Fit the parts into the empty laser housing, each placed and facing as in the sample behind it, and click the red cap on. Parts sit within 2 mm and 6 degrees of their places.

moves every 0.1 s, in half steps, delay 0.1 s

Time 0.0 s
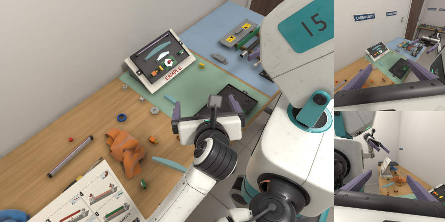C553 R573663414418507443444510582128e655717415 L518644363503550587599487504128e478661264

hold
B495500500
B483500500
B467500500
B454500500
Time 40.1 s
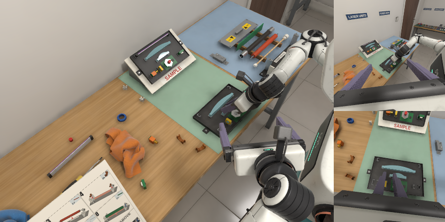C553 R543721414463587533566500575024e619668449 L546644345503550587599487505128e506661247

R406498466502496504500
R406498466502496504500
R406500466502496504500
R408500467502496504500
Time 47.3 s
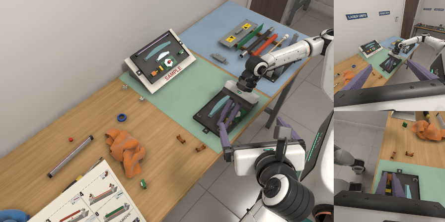C553 R546730400461582458426500567017e643668452 L546644345503550587599487504128e506661247

R500506500
R500506500e499492502
R499510502e499494502
R499514502e500502500
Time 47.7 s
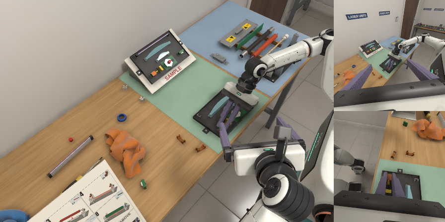C553 R546732400461582458426500567017e642668452 L546644345503550587599487504128e506661247

R500516500e501510498
Re498506499
R500504500
hold
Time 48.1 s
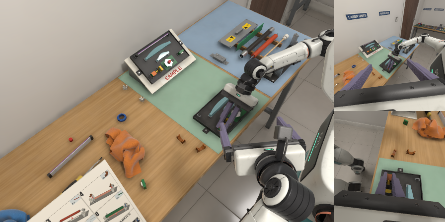C553 R546734400461582457426500567017e642669452 L546644345503550587599487504128e506661247

hold
R500504500500500500510
R500504500500500500507
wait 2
R500486500
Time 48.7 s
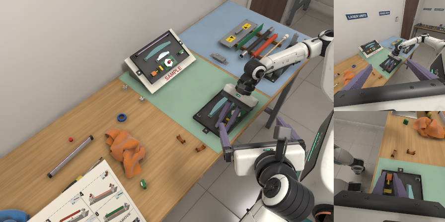C553 R545734400461582457426500567027e642669452 L546644345503550587599487504128e506661247

R500462500
R483450489500504500500
R456456466500508500500
R433470446500512500526
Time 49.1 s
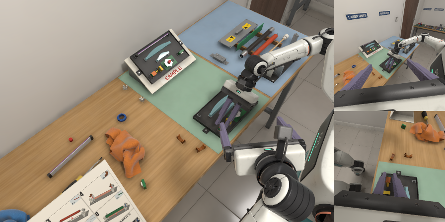C553 R541725396460582459428500570024e638667452 L546644345503550587599487504128e506661247

R421486439501514498500
R418498439501514498500
R418500439500514500500e404502472
R421500439502514501500e410502467
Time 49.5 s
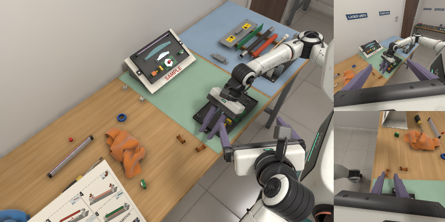C553 R521724381457583464437501577050e616668448 L546644345503550587599487504128e506661247

R421500439502514501500e411502460
R421502439500514500500e410500451
R418500439500516500500
R418498439502516501500
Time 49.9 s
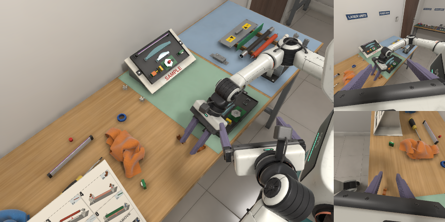C553 R506724369454583469444501583050e596668437 L546644345503550587599487505128e506661247

R419500441502514501500
R421500442500514500500
R419500441500514500500
R419500441500514503500
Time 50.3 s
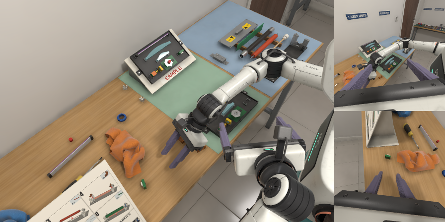C553 R486724354451583475455500589050e580668420 L546644345503550587599487505128e506661247

R419500441500514503500
R425504446500514500500
R436510452500512500500
R454516467500508503500
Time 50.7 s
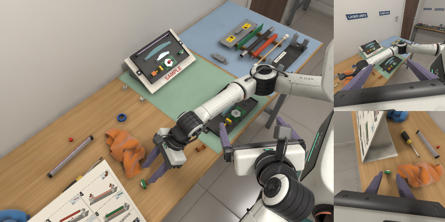C553 R473725344450584479462501593050e569667400 L546644345503550587599487505128e506661247

R476520485500504503500
R490518499
R497510500
R500504500
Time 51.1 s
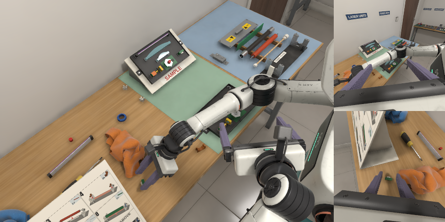C553 R469728341448583480464500593050e568668395 L546644345503550587599487504128e506661247

R500502500
hold
hold
hold
R502512501
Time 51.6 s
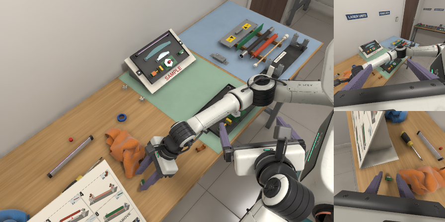C553 R469728341448583480464500593050e568668395 L546644345503550587599487504128e506661247

R502524501
R499532502
R500532500
R500524500
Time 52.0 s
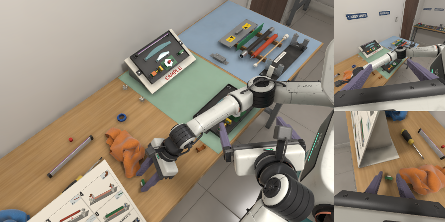C553 R469734342448583480464500593050e569672394 L546644345503550587599487504128e506661247

R500512500
hold
hold
R500500500500500500473
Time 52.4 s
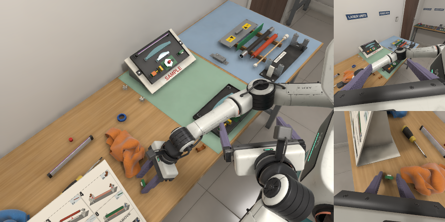C553 R470736342448583480464500593050e569672393 L546644345503550587599487504128e506661247

hold
hold
hold
hold
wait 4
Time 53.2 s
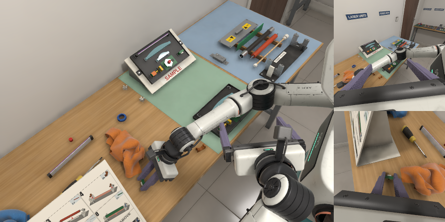C553 R470736342448583480464500593029e569672393 L546644345503550587599487504128e506661247

hold
R500478500
R505456504500498500500
R523440519500488500500
R543438536500476500500
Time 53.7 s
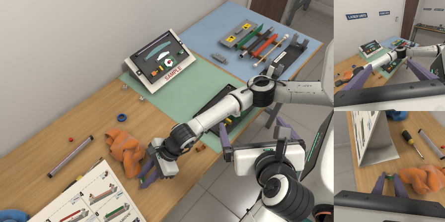C553 R472728343449583478461500592029e569669399 L546644345503550587599487504128e506661247

R558452549498468499500
R567474554498464499500
R569490555500462497500
R569498555500460497500
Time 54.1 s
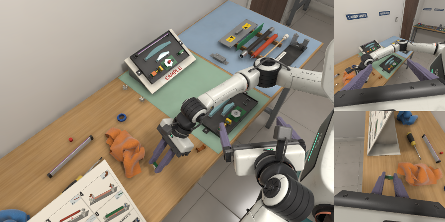C553 R485721354456583466439500579029e578668418 L546644345503550587599487504128e506661247

R570502556500460500500
R570502556500462500500
R570502556500462497500
R570502556500462497500
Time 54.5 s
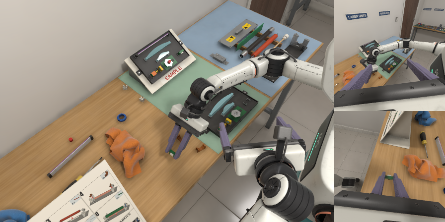C553 R502721368469583454417500556029e589670430 L546644345503550587599487504128e506661247

R572502557500462500500
R571500559500462500500
R571502559500462497500
R569502558500462497500
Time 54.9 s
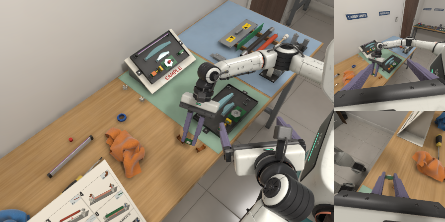C553 R516721379481583448406500534029e599671438 L546644345503550587599487504128e506661247

R569500558500462500500
R571500559500462500500
R572502560501462498500
R571502559501464498500
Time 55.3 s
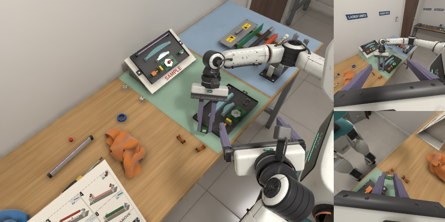C553 R533721394498583445400499503029e607671443 L546644345503550587599487504128e506661247

R569500560501464498500
R569500560501462498500
R569500560500462500500
R571500562500462500500
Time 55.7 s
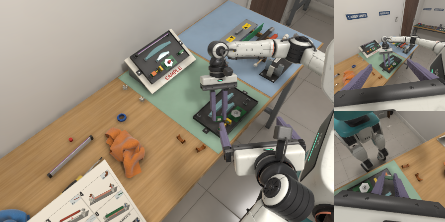C553 R548721407513583446403499475029e614670446 L546644345503550587599487504128e506661247

R571500562501462498500
R569500560501462498500e522484511
R568500562501462498500e525468513
R568500565501464498500e520458514
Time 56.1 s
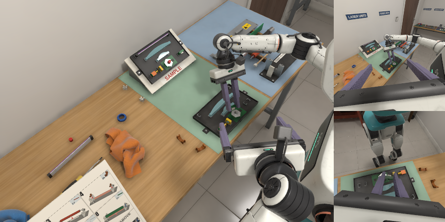C553 R562721419526583451412499452029e619666449 L546644345503550587599487504128e506661247

R570502563501464498500e521460512
R567506561500464500500e525462511
R557518553500468500500e520476507
R544526541500476500500e515492504
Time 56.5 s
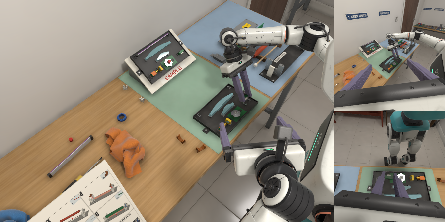C553 R577724433539583461429500429029e625659451 L546644345503550587599487504128e506661247

R526530525501486498500
R509524511501494498500
R502516501
R498510499
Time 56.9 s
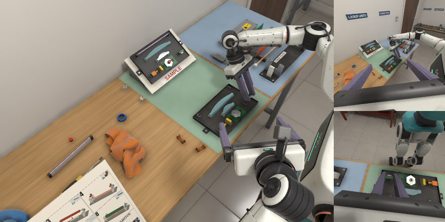C553 R579728436541583463433500426029e625660451 L546644345503550587599487504128e506661247

hold
R500502500
hold
hold
hold
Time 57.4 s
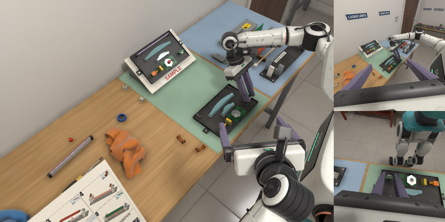C553 R579729436541583463432500426029e625660451 L546644345503550587599487504128e506661247

R500504500
R501510498
R501514498
R500516500
R499516502
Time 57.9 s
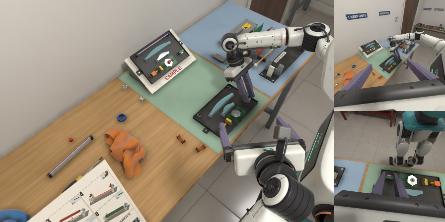C553 R580731435541583463432500426029e625661451 L546644345503550587599487504128e506661247

R500516500
R500512500
R500504500
hold
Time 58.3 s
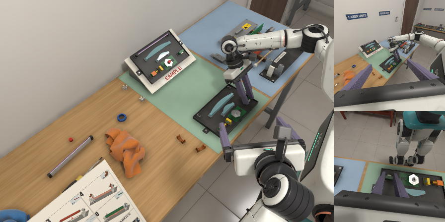C553 R579733436541583463432500426029e625662451 L546644345503550587599487504128e506661247

hold
R500504500499500502510
R500504500499500502507
hold
hold
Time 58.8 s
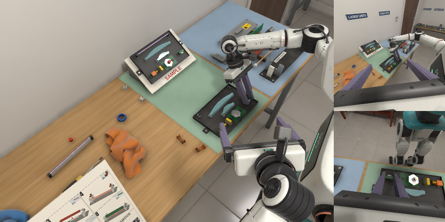C553 R579733436541583462432500426039e625662451 L546644345503550587599487504128e506661247

hold
hold
R500486500
R500462500501500498500
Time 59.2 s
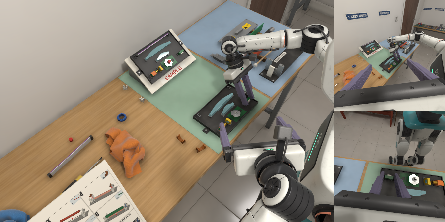C553 R579733435541583462432500426036e625662451 L546644345503550587599487504128e506661247

R492438504501506498500
R476426506500518500500e494470501
R463436510498528499489e486466498
R456460513498534499500
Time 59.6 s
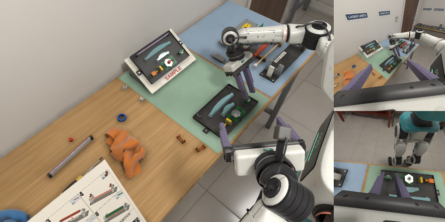C553 R576720437537583459426500433036e624656451 L546644345503550587599487504128e506661247

R453482513498536499500
R452492514498536499500
R452500514498536499500
R450502516500538500500
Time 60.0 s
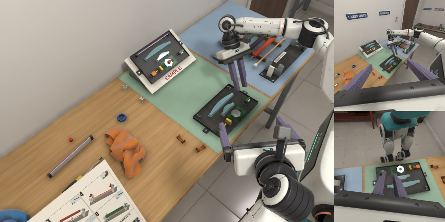C553 R566716440526582449411501455025e618656450 L546644345503550587599487504128e506661248

R450500516499538502500
R450500516499536502500
R450500516500536500500
R450500516500536500500
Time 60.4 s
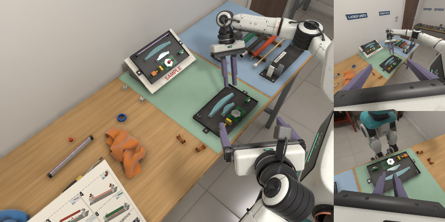C553 R555716443511581443402500482025e614657448 L546644345503550587599487504128e506661248

R450500516499536502500
R451500519499536502500
R453502518499534502500
R462504515500528500500
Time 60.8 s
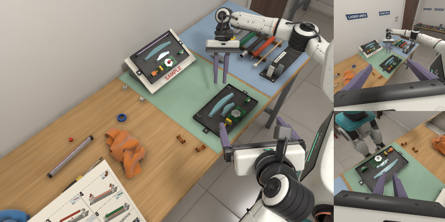C553 R543716447493581441401500512025e611658447 L546644345503550587599487504128e506661248

R471506510500520500500
R479510506499514502500
R489510504500508500500
R497506503500504500500
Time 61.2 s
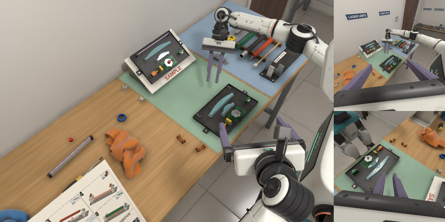C553 R538718449486580442403500523025e610659446 L546644345503550587599487504128e506661248

hold
hold
hold
B502500503
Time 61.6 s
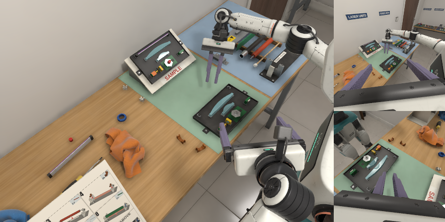C553 R538718449486580442403500524025e610659446 L546644345503550587599487504128e506661248

B505500512
R498500499 B509500524
R497500497 B514500537
R497500497 L498500499 B519501549
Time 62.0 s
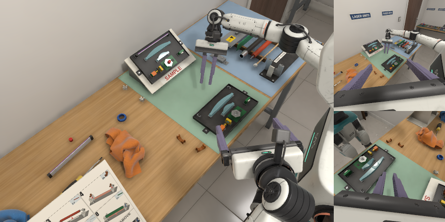C553 R526718445490580441402500518025e599659447 L541644342497550587599487511128e507661242

B522501558
R497500497 B525502565
R498500499 L500500497 B527502571
B528502575
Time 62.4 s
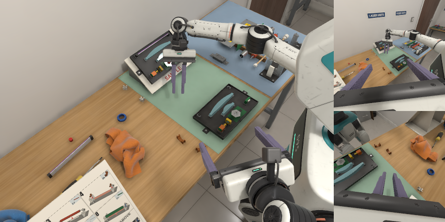C553 R494718428501580440400500498025e564659445 L529644331480550584594487530128e515661226

B528502576
B528502574
B526502570
B524502564
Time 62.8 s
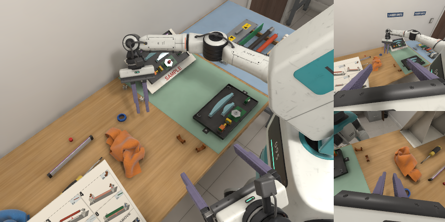C553 R461718402515580442403500475025e526659434 L517644315462550578585487550128e528661209

B521501557
B518500547
L500500503 B513500536
R500500503 B508501523
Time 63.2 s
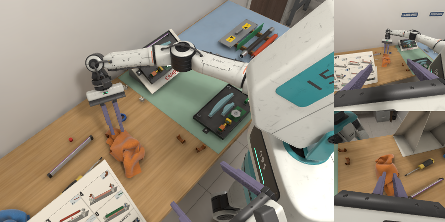C553 R443718381523580445408500461025e502659422 L511644303451550571577487563128e537661201

B504500511
R502498504
R502500504 L500500503
hold
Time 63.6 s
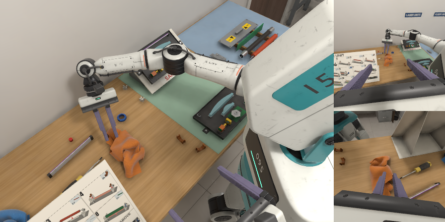C553 R441718379524580446408500460025e500659421 L511644302449550570576487564128e539661200

L500500500
hold
hold
hold
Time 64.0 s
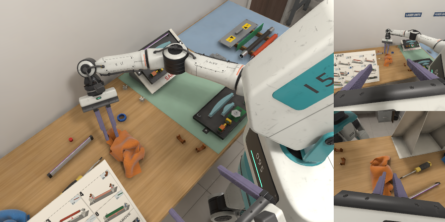C553 R441718379524580446408500460025e500659421 L511644302449550570576487564128e539661200

R490502497500508500500
R477504494500518500500
R464504491498526499500
R455504488498530499500
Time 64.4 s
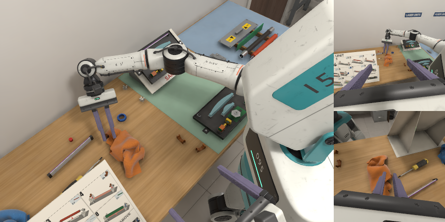C553 R437719378518580443404501471025e500660421 L511644302449550570576487564128e539661200

R453506487499534502500
R452508489499534502500
R452506489497534500500
R451506487497534500500
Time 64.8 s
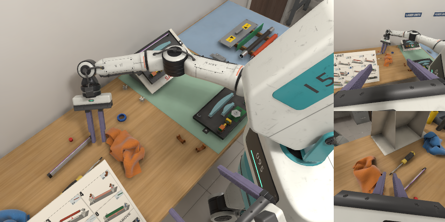C553 R426720375503579439400500496025e499661420 L511644302449550570576487564128e539661200

R452506489499534502500
R452506489500534500500
R451506490500534500500
R452506489499532502500
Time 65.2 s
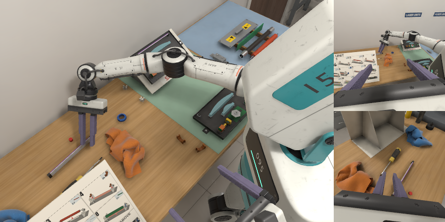C553 R416721373488579440402501521025e499662419 L511644302449550570576487564128e539661200

R454506490499532502500
R452506492499534502500
R451506493499534502500
R454508493499532502500
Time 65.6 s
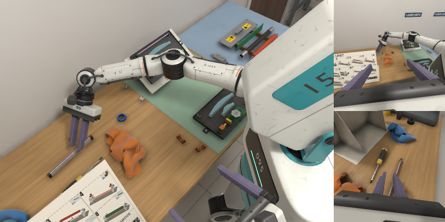C553 R406723371473578444411501545025e498662418 L511644302449550570576487564128e539661200

R460512492499530502500
R465516495499524502500
R477518496502516501500
R488520498502508501500
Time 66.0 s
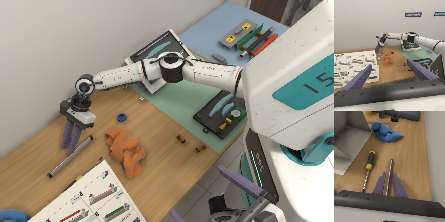C553 R398726369462578450420500560025e497663415 L511644302449550570576487564128e539661200

R497516500
R499508502
hold
hold
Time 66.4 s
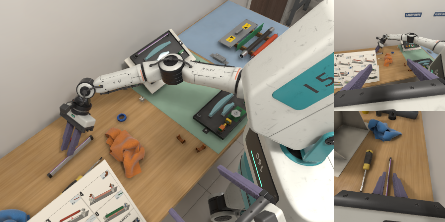C553 R398728369462578450421500561025e497665414 L511644302449550570576487564128e539661200

hold
R500512500
R501526498
R501536498
R500536500
